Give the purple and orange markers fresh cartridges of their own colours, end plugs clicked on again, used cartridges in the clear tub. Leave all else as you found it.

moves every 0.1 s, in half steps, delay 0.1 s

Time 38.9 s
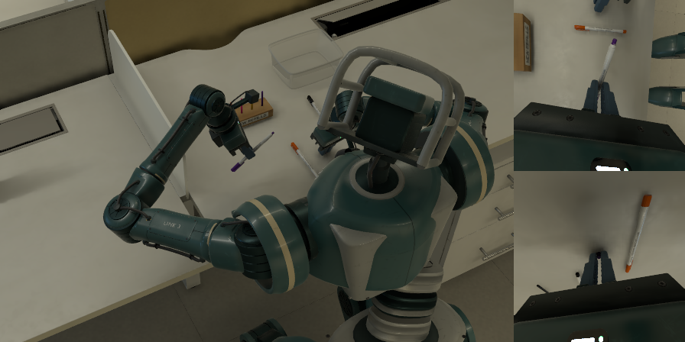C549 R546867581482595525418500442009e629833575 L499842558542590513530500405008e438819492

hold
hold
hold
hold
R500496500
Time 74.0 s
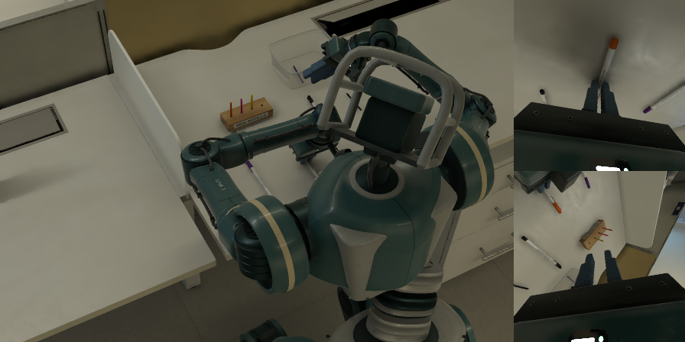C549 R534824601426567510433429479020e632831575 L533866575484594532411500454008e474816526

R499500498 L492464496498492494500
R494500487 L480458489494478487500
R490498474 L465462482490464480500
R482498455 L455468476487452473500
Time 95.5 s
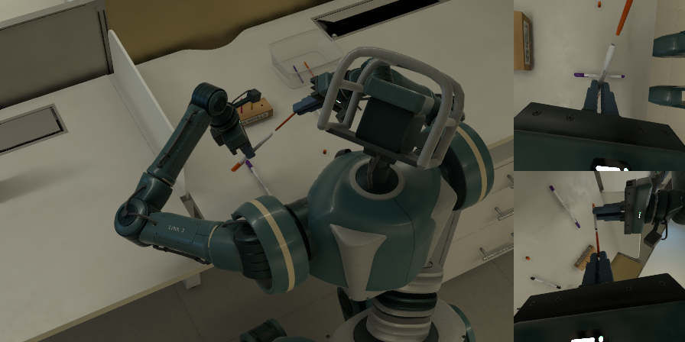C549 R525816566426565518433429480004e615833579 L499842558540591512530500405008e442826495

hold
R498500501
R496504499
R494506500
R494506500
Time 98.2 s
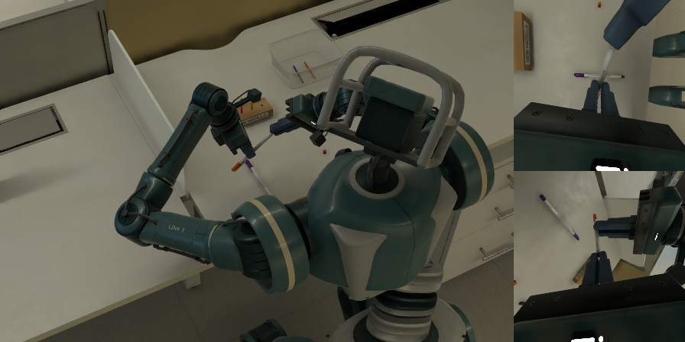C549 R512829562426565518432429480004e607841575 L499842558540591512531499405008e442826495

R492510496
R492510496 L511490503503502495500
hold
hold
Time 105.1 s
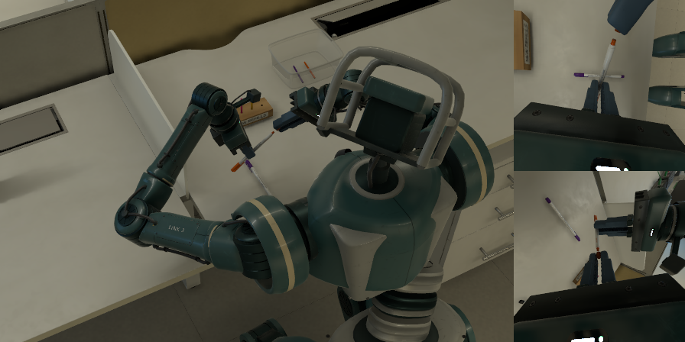C549 R514827563426567510433429480008e610839576 L499842558540591512531499405008e442826495

hold
hold
R500502500501500502500
R498504501499498503500
R496506499499498503500
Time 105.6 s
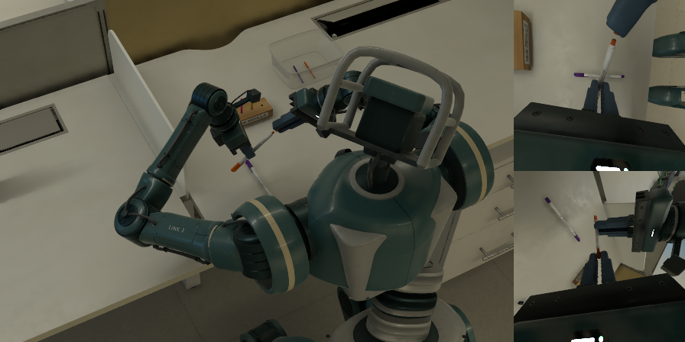C549 R514828563425566510434428480008e610839576 L499842558540591512531499405008e442826495

R494506500
R495506497
R495504497
R496504499
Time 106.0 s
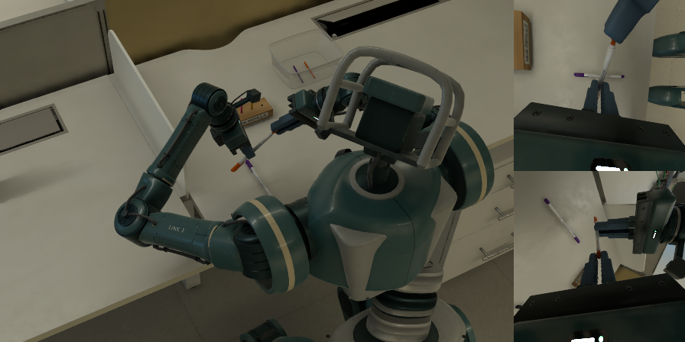C549 R513829562425566509434427480008e610840575 L499842558540591512531499405008e442826495

R494504500
R496506499
R496504499
R497502499
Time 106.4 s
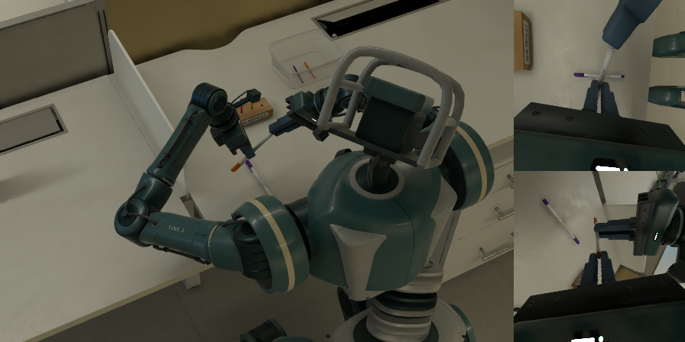C549 R512830562425565509434427480008e610841575 L499842558540591512531499405008e442826495

hold
hold
R498502501 L503498501502500499500
R497504499
R496506499 L507496502
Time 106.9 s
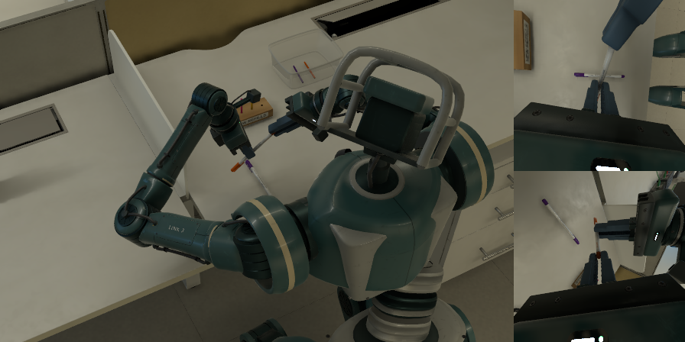C549 R512830562425565509434427480008e609841575 L499842558539591512531500405008e442826494

R493510498 L509494503501502497500
R489512497 L514490504503502495500
R488514495 L516488503
R487516493 L516486503504502492500
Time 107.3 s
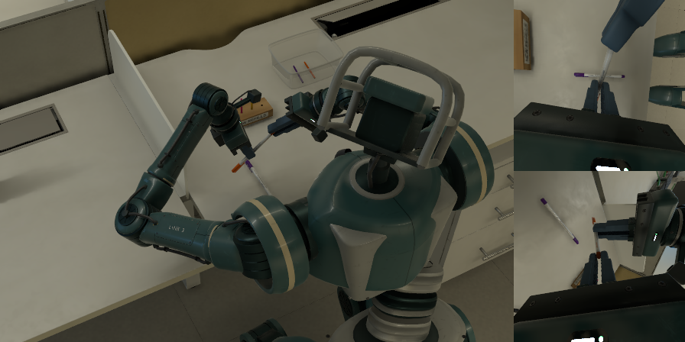C549 R511830562425565510435427480008e609841575 L500843558539591512531499405008e442826495

L514486504
L512486505
hold
hold
hold
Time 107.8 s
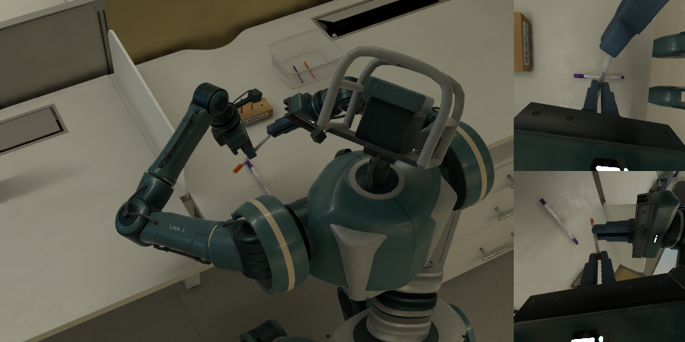C549 R511830562425565510435427480008e609841575 L500843558540591512530499405008e442826495

hold
R492512496 L509488503503500495500
R497508497 L507490502503500497500
R499506498 L503492501
R502504499 L498496501502502499500
R503500501 L496498499
R503498503 L496500499500500500500
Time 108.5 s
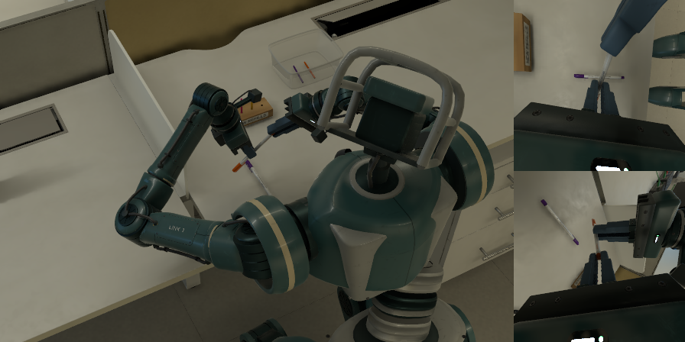C549 R511831562425565509434427480008e609841575 L500842558540591512530500405008e442826495

R503498503
hold
hold
R500500500500500500500
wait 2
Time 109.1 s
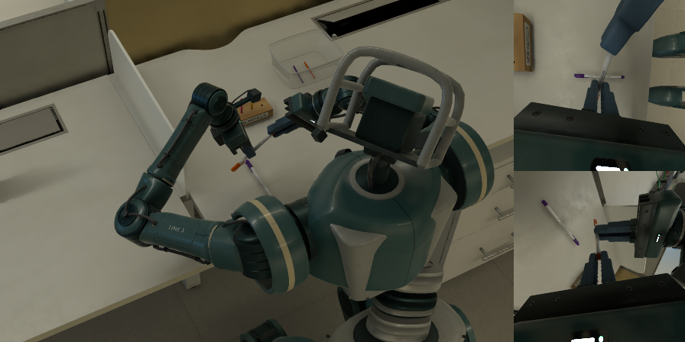C549 R511831562425565509434427480008e609841575 L499842558540591513530500405008e442826495

hold
R500500500
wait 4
R500500500500500500512
hold
hold
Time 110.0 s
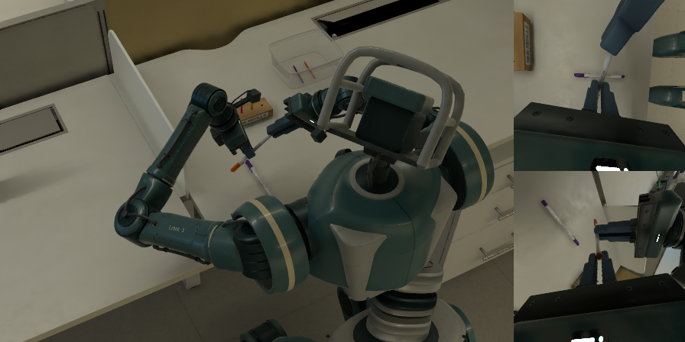C549 R511831562425565509434427480019e609841575 L499842558540591512530500405008e442826494

hold
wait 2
R509492503 L500500500498500501500
R517484507
R527478513 L502500499
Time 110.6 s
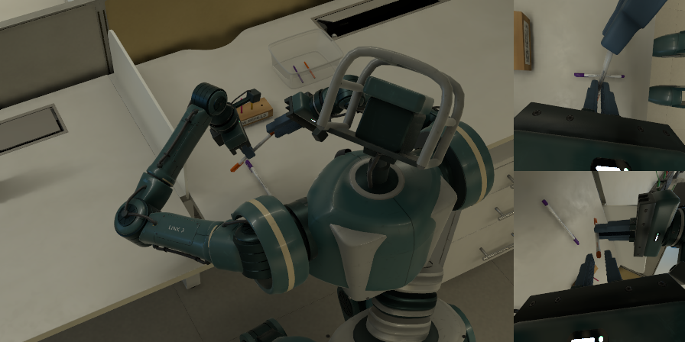C549 R513829562425565509434427480020e611840575 L499842558539591512530499405008e442826495

R532474521 L504502499501502502500
R541476544501500497500 L511506503502512508500
R547480569 L519510509506524513500
R551488591 L534516515508536520500
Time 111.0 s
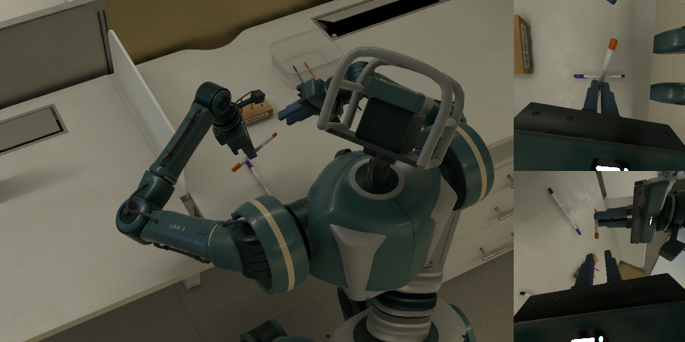C549 R521824572426566509434428480020e619836577 L502843559536593510521502402008e444826498

R553494603e560488490 L543520518513548527500
R552496607502500499500 L548522521514556531500
R548498600501500497500 L549524522514556531500e532460555
R538498580501500497500 L549524522514556531500e533456553
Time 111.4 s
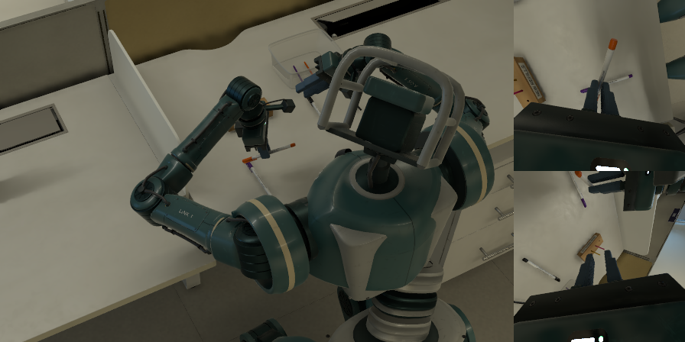C549 R532823593426567509433429479020e630833575 L511848563518598509482512402008e451821509

R525498555 L549522522514558531500
R513498529 L551522524514558531500
L552522526516556531500
L550520526516556531500
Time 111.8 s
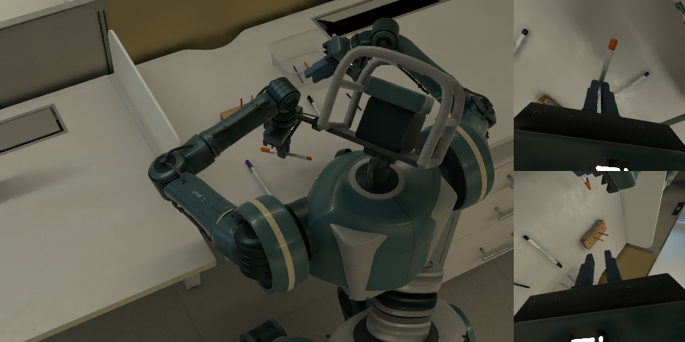C549 R535823601426567510433429479020e632831575 L522853568499599515441512420008e461815520

L549520524514556531500
L545526524513550527500
L540532521511542522500
L525538513507528515500
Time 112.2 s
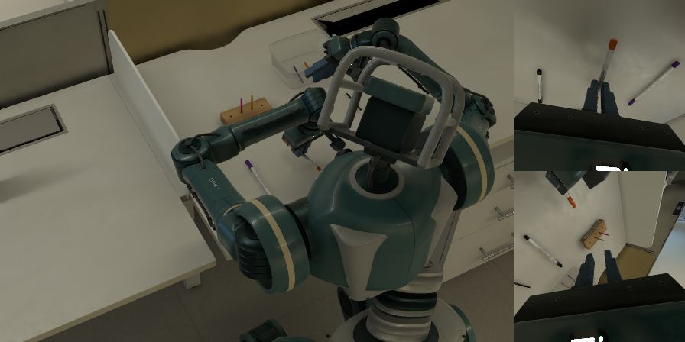C549 R535823601427567510432429479020e632831575 L532859573487595527415503448008e472813526

L514540506504514507500
L504534501501506502500e504506501
L502524499500502500500e502506499
L500510500e499506498
